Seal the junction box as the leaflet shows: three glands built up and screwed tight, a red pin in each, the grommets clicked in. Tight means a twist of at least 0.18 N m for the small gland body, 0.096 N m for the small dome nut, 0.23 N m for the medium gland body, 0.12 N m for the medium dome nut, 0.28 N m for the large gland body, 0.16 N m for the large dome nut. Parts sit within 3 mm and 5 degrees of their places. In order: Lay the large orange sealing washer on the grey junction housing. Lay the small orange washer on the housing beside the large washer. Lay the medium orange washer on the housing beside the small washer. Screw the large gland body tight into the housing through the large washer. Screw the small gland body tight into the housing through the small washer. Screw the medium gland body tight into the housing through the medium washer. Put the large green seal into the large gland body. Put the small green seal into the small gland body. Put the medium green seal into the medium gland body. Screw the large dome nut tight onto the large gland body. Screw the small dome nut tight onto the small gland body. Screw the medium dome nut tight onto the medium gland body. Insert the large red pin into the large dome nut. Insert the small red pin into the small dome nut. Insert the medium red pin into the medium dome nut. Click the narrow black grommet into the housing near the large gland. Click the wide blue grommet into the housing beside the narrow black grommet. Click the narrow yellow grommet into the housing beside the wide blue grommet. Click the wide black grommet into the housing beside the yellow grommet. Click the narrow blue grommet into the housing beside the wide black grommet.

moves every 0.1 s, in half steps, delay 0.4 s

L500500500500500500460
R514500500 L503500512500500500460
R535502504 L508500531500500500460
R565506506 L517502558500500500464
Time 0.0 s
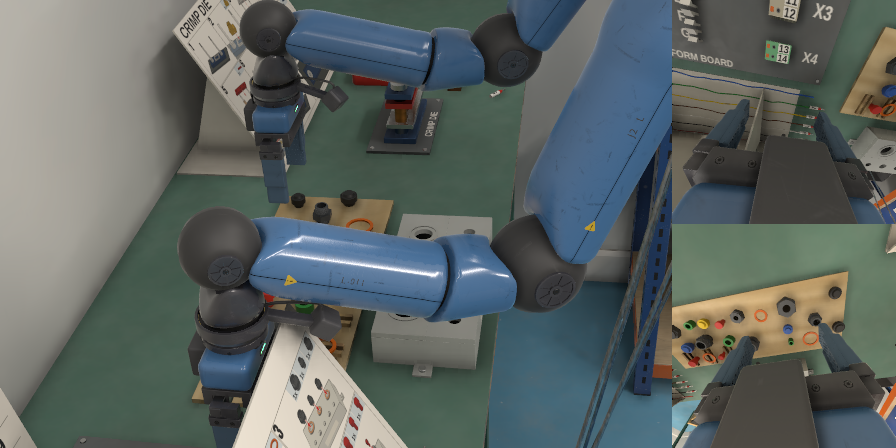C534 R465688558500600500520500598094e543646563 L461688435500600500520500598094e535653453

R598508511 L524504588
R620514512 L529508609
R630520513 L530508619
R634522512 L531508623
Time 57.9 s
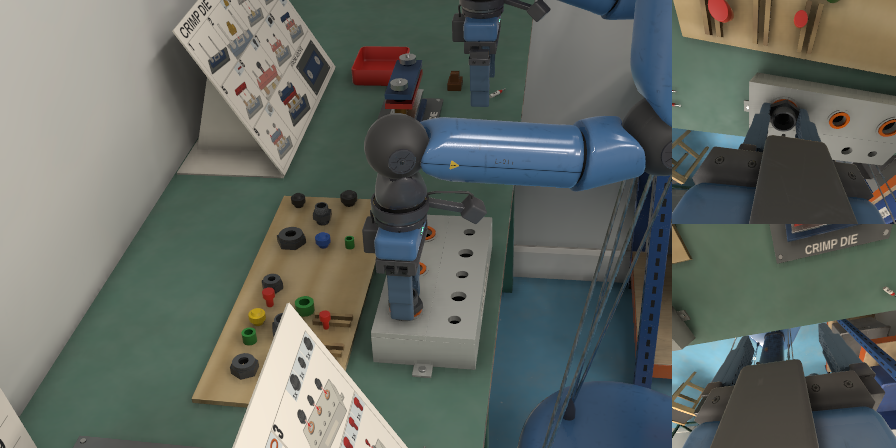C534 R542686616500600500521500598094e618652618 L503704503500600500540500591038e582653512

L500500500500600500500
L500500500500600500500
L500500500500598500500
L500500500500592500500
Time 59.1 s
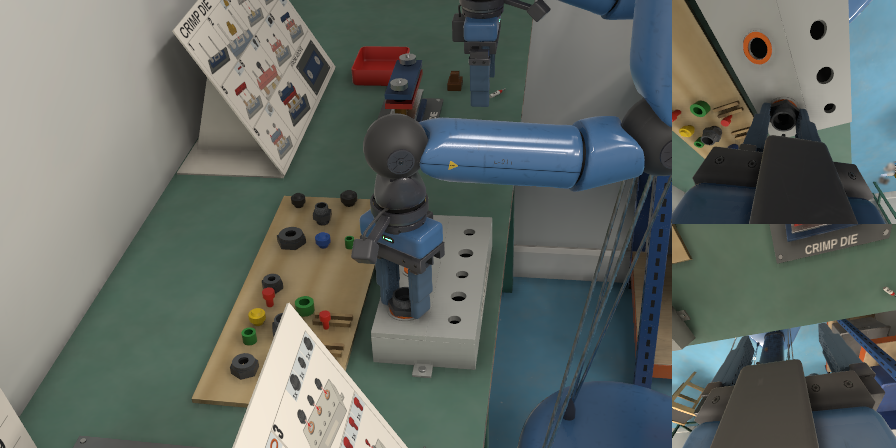C534 R542686616500600500521500598094e618652618 L503704503500600500571500429038e582653512

L500500500500516500500
L500500500500514500500
L500500500500512500500
L500500500500510500500
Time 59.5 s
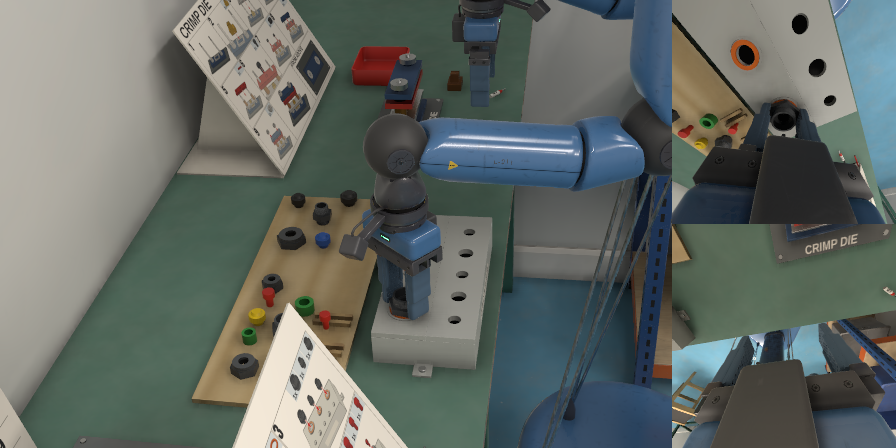C534 R542686616500600500521500598094e618652618 L503704503500600500559500420038e582653512

hold
hold
L500500500500508500500
L500500500500512500500
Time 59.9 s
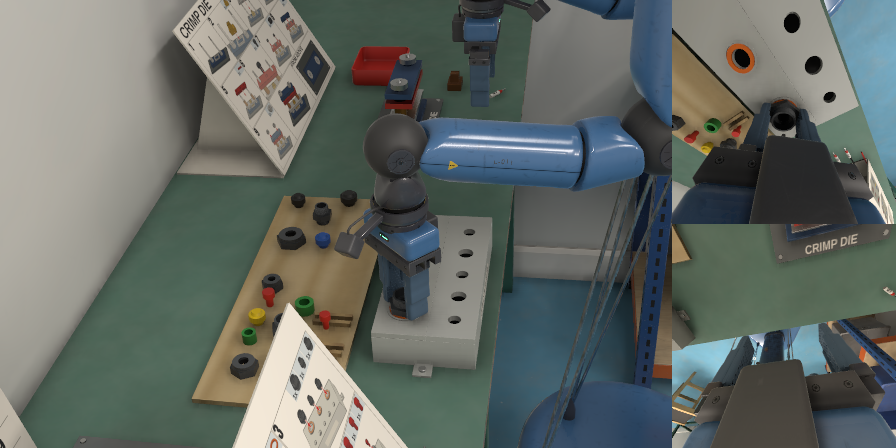C534 R542686616500600500521500598094e618652618 L503704503500600500554500416038e582653512

L500500500500516500500
L502500500500516500500
hold
hold
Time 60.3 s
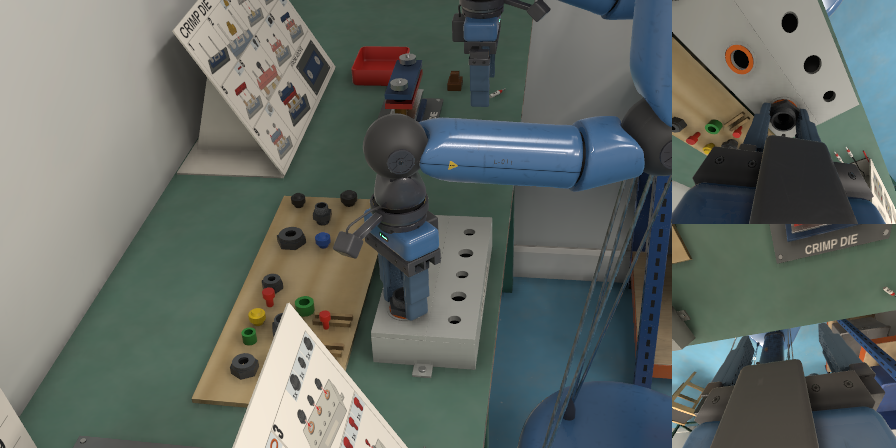C534 R542686616500600500521500598094e618652618 L503704503500600500552500415038e582653512

L500500500500506500514
L500500500500506500508
hold
hold
L500498500
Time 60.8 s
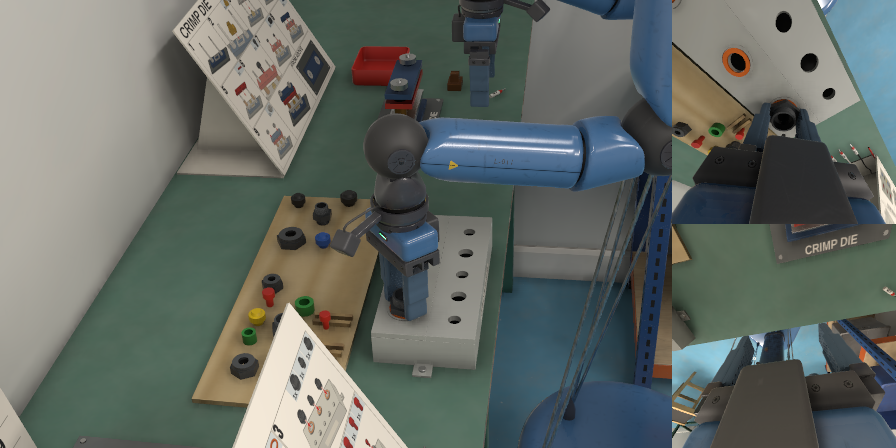C534 R542686616500600500521500598094e618652618 L503704503500600500548500412039e582653512

L500488500
L500476500
L500462502500498500500
L499454508500492500500
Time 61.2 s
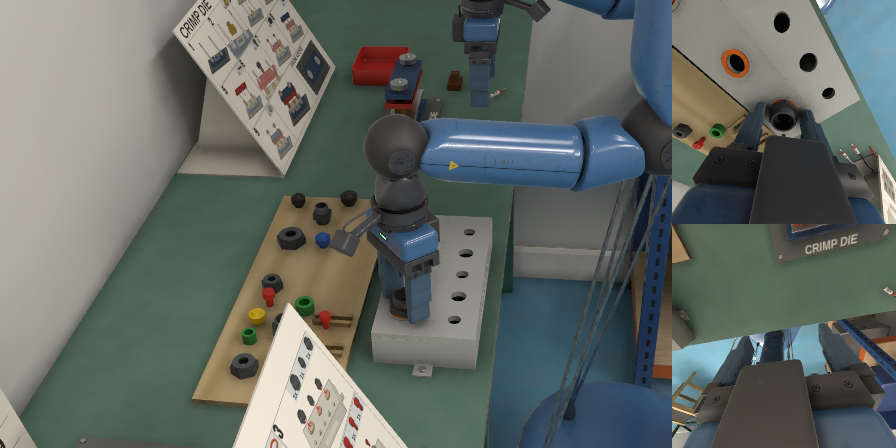C534 R542686615500600500521500598094e618652618 L503704503500600500546500411046e582653512

L487460530500476500500
L478472551500460500500
L472490568500442500500
L469504576500426500500
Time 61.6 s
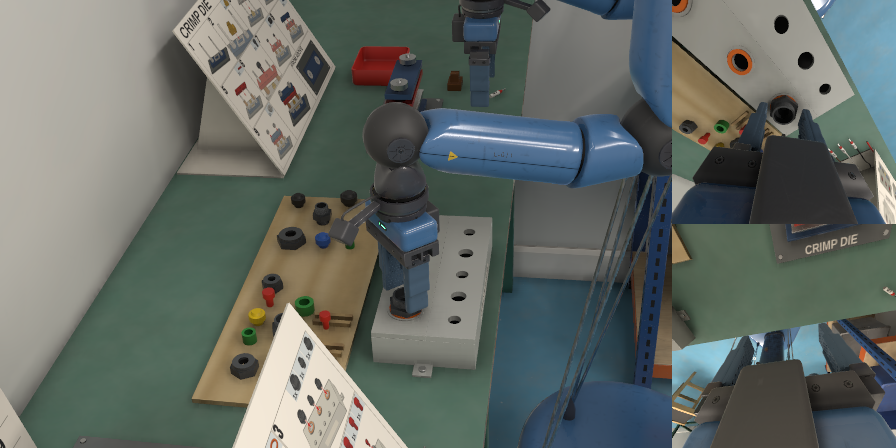C534 R542686615500600500521500598094e618652618 L503698504500600500548500412047e581653512

L467510579502416500500
L469512576502410500500
L469514576502404500500
L467514579502402500500
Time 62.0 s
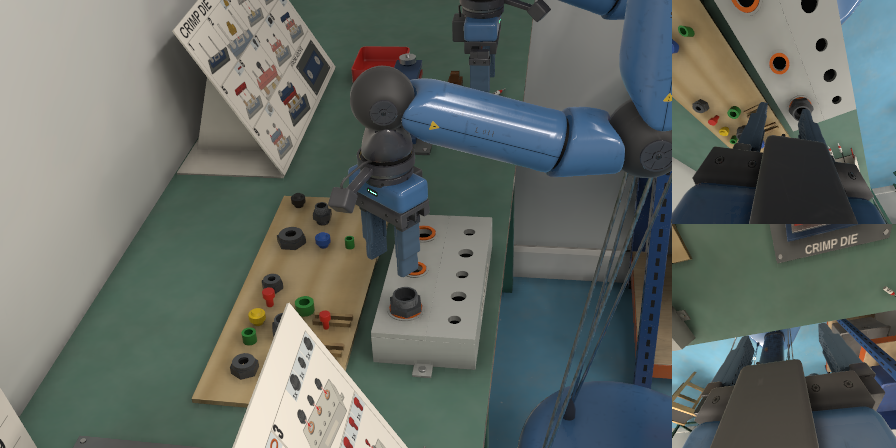C534 R542686615500600500521500598094e618652618 L498693516500600499576500435047e575653512

L467514579500402500500
L467514579500402500500
L467512579502402502500
L467512579502402502500
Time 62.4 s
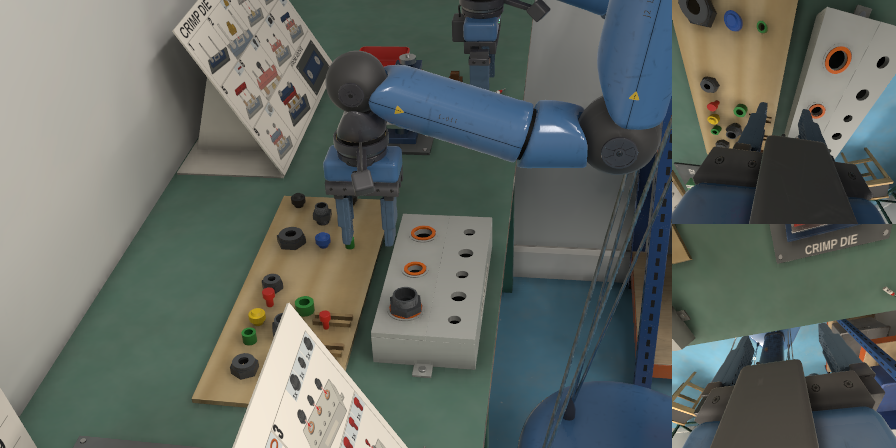C534 R542686615500600500521500598094e618652618 L491696533500600500600500500047e566652515

L467514579500402500500
L469514576500402500500
L472514568502404502500
L476514555502410502500
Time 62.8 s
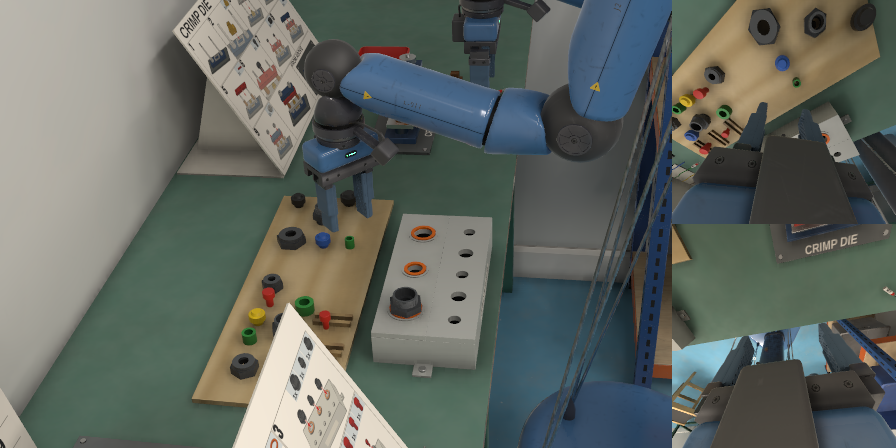C534 R542686616500600500521500598094e618652618 L484699551500600500573500569047e556649522

L485512540502424500500
L489512527502440500500
L494512517500460500500
L497510508500478502500
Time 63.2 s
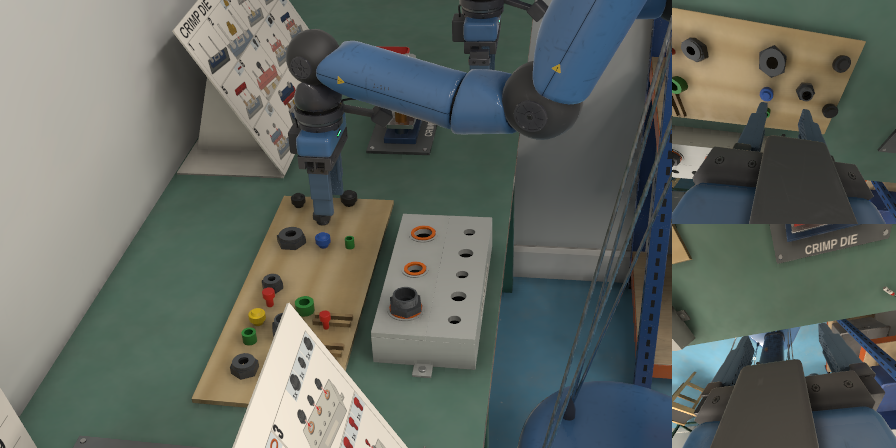C534 R542686616500600500521500598094e618652618 L477703567500600500508500600047e547645530

L498508502500490502500
L500508500
hold
hold
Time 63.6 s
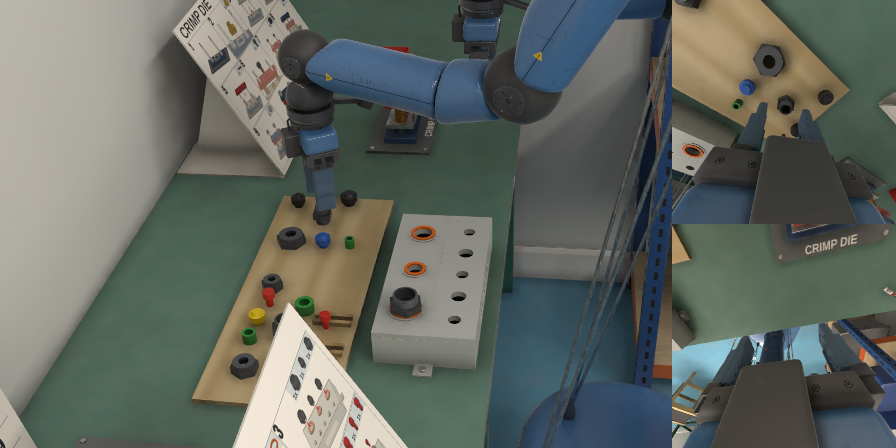C534 R542686616500600500521500598094e618652618 L475706573500600500468500595047e544643533

hold
L500516498
L500530498
L500528500
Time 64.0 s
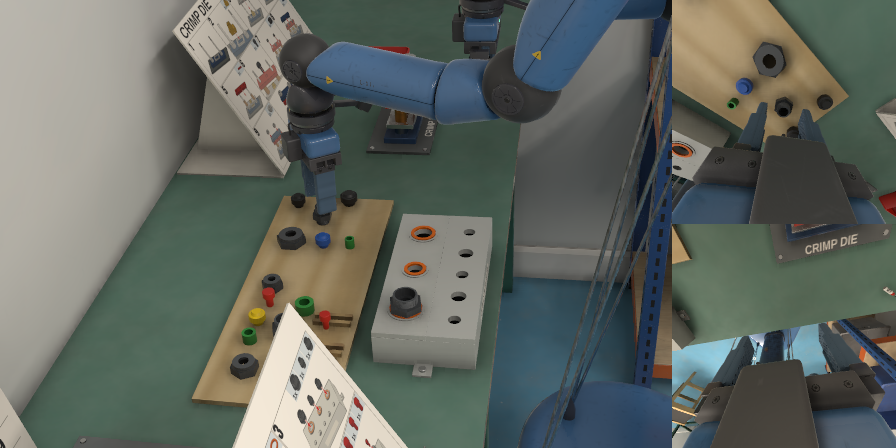C534 R542686616500600500521500598094e618652618 L475707573500600500465500594047e544643533

L500518500
L500510500
hold
hold
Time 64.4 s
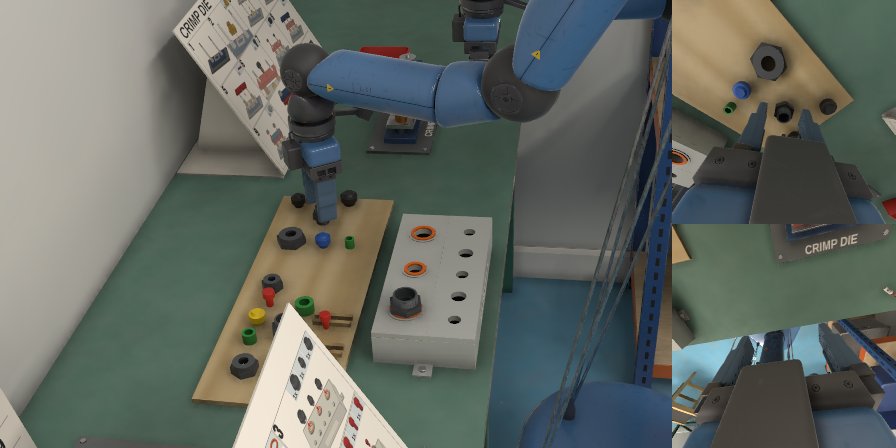C534 R542686616500600500521500598094e618652618 L475712573500600500465500594047e543643533

L502498500500500500460
L502500500500500500460
L500500500500500500460
hold
hold
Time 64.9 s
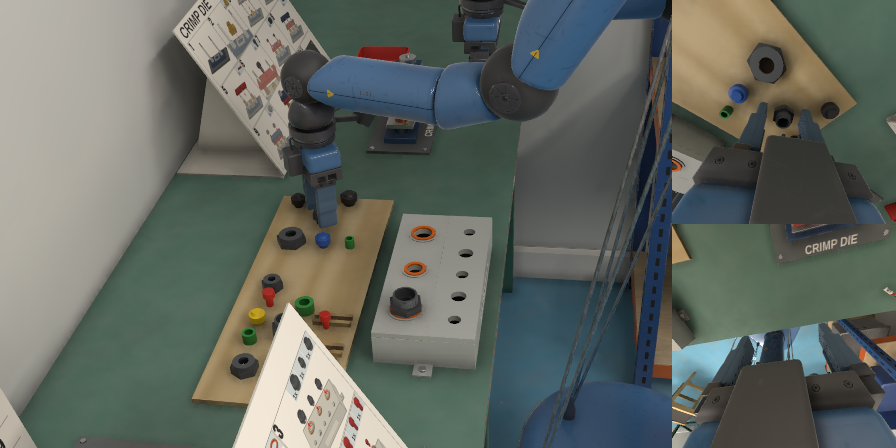C534 R542686616500600500521500598094e618652618 L475713573500600500465500594047e543643533

L500500500500500500466
hold
hold
hold
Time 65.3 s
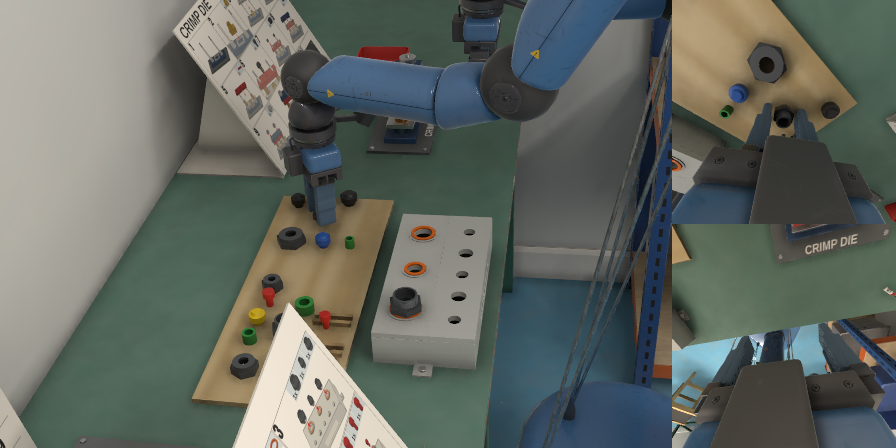C534 R542686616500600500521500598094e618652618 L475713573500600500465500594027e543643533

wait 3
L500488500
L500474500
L502458498500498500500
L505446493500494500500
L517446476500482500500
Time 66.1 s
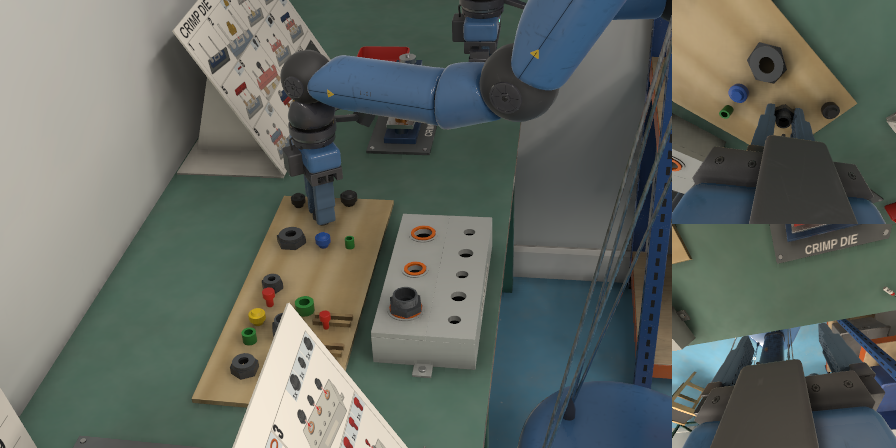C534 R542686616500600500521500598094e618652618 L475712573500600500465500594026e543643533

L531456454500466498500
L541474437500444498500
L548490428500424500500
L551498425500412500500
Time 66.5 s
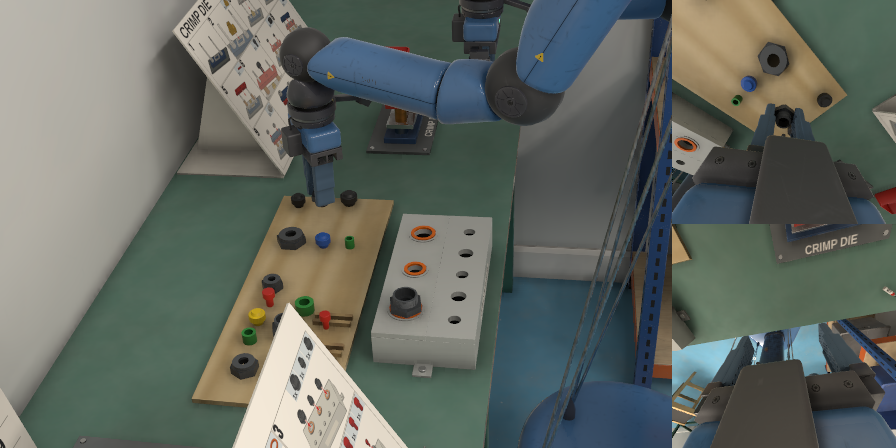C534 R542686616500600500521500598094e618652618 L476701571499600500459500591026e546645531

L551500425500406498500
L552500427500404498500
L550500427498402498500
L550500427498402500500
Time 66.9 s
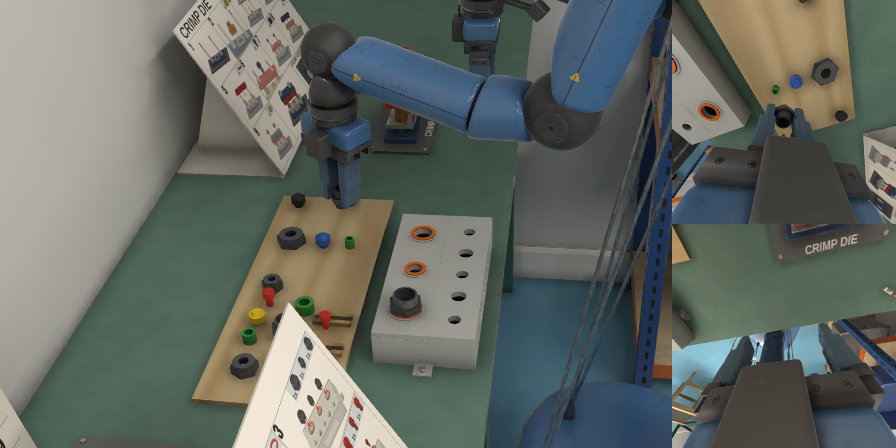C534 R542686615500600500521500598094e618652618 L486698555499600500418499557026e558650522

L548500428500404500500
L544502434500404500500
L538504447498406498500
L525504461498416498500
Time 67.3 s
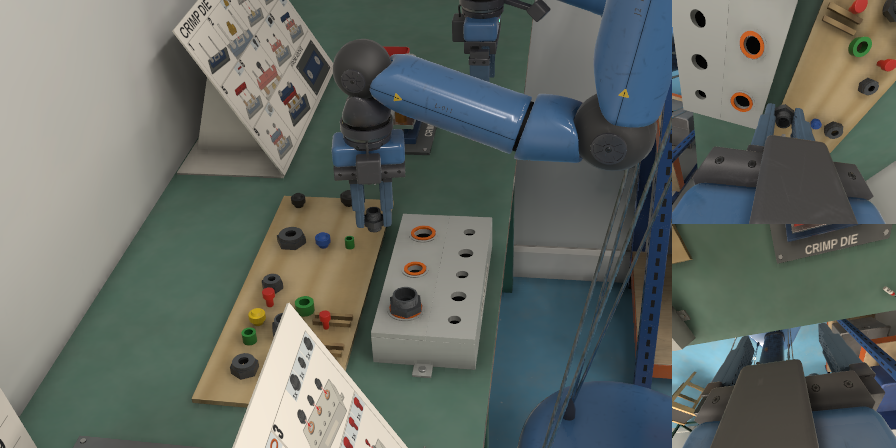C534 R542686616500600500521500598094e618652618 L497697539500600500401500485026e572653514

L517506474500430500500
L512508484500452500500
L507508489498474500500
L503508494498488500500
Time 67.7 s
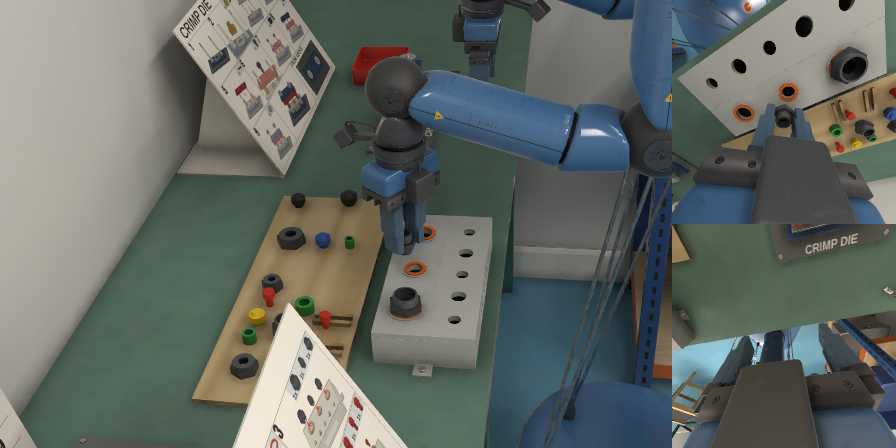C534 R542686615500600500521500598094e618652618 L506698527500600500435500424026e583653511

L502508498
hold
hold
hold
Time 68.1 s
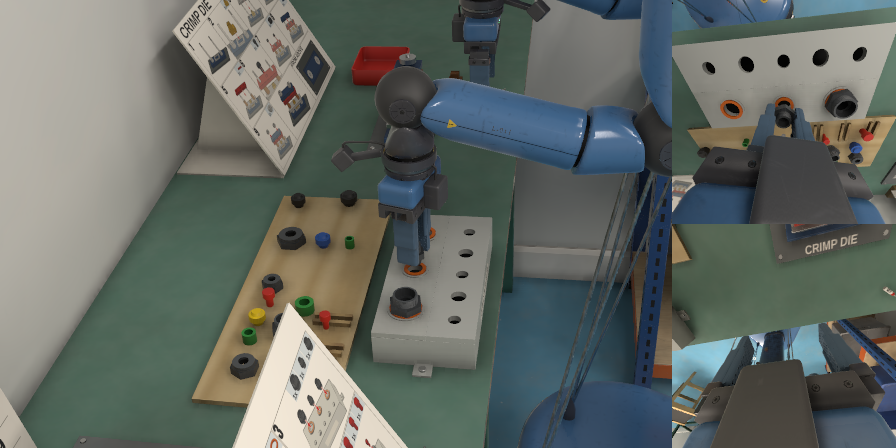C534 R542686616500600500521500598094e618652618 L508700524500600500456500410026e585653511

L500502500
L500506500
L500508500
L500506500
L502506500
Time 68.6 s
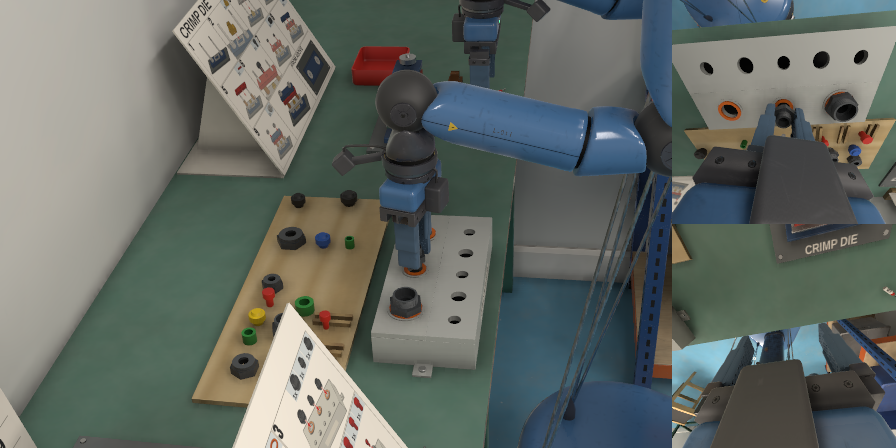C534 R542686616500600500521500598094e618652618 L508701524500600499456500410026e586653511

L502506500
L500504500
L500504500
L500504500
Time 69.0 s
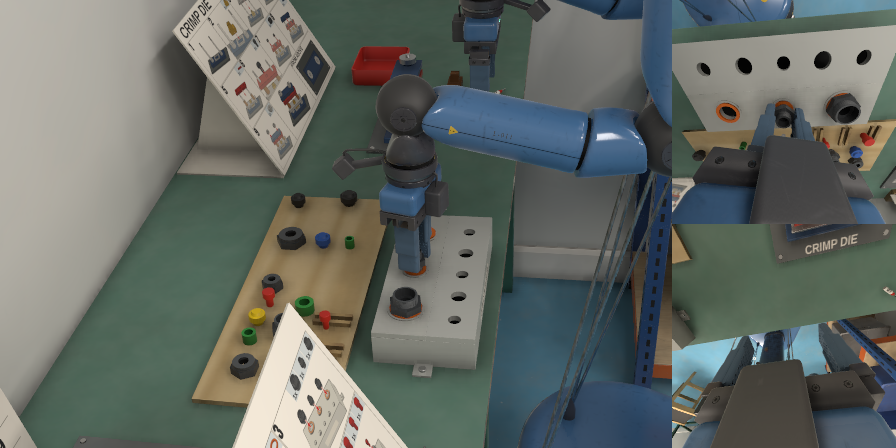C534 R542686615500600500521500598094e618652618 L508702524500600500456500410026e586653511

hold
hold
hold
L500506500500522500500
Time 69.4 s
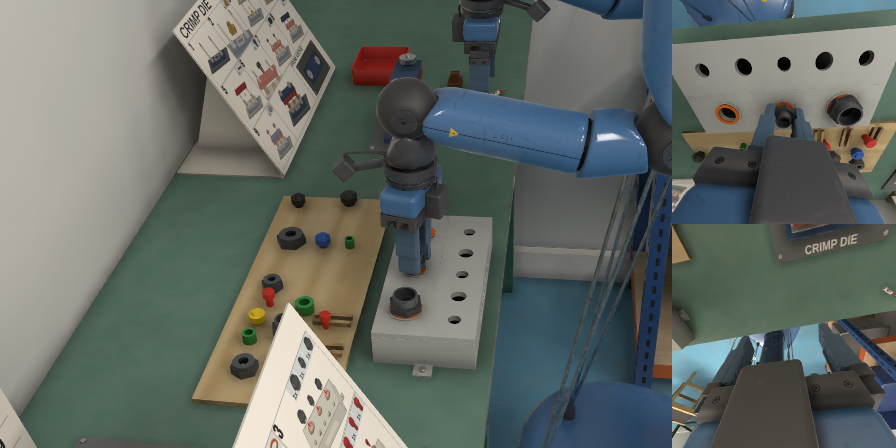C534 R542686616500600500521500598094e618652618 L508703524500600500455500410026e586653511

L500506500500548500500
L500504500500576500500
L500504500500598500500
L500504500500606500500
L500504500500608500500
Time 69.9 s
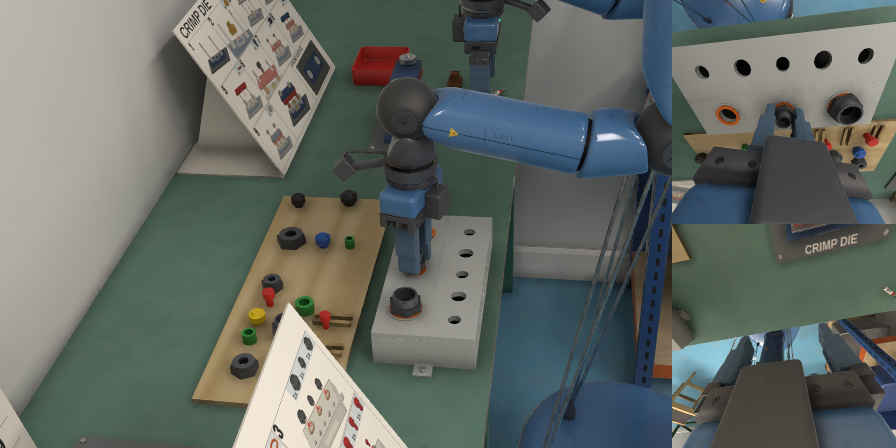C534 R542686616500600500521500598094e618652618 L508703524500600500445500416026e586653511

L500504500500610500500
L500504500500610500500
L500504500500608500500
L500504500500608500500
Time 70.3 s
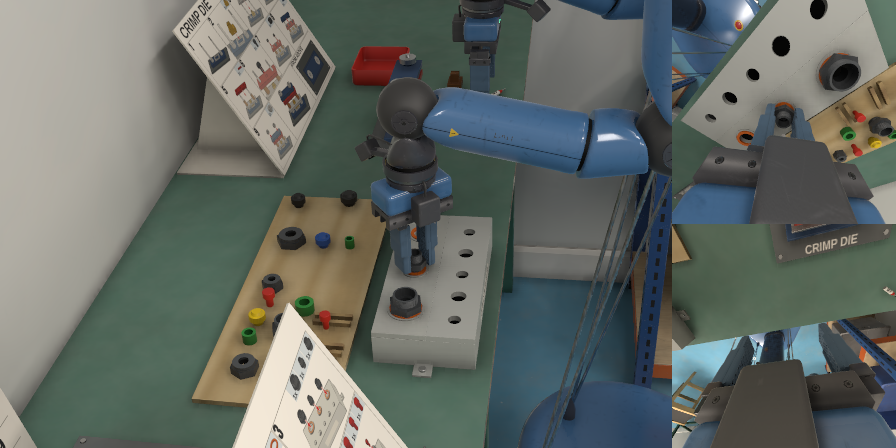C534 R542686615500600500521500598094e618652618 L508703524500600500403500474026e586653511

L500504500500610498500
L500504500500610498500
L500504500500608500500
L500504500500608500500
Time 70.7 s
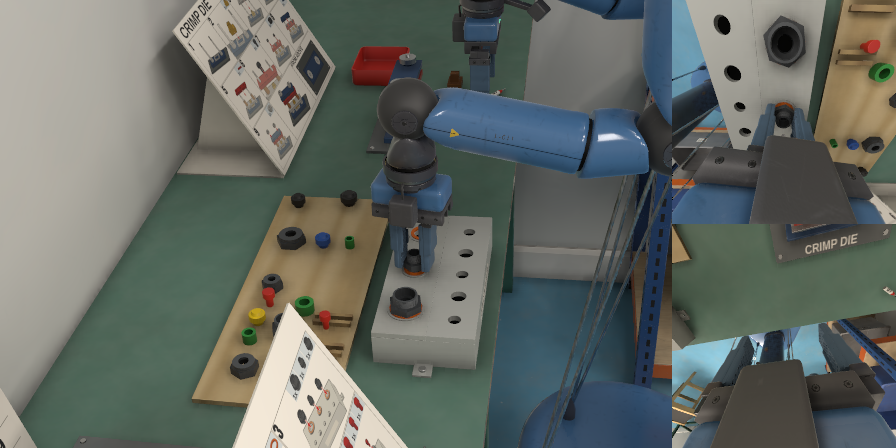C534 R542686616500600500521500598094e618652618 L507703524499600500416500554026e586653511

L500504500500608500500
L500504500500608500500
L500502500500610500500
L500502500500610500500
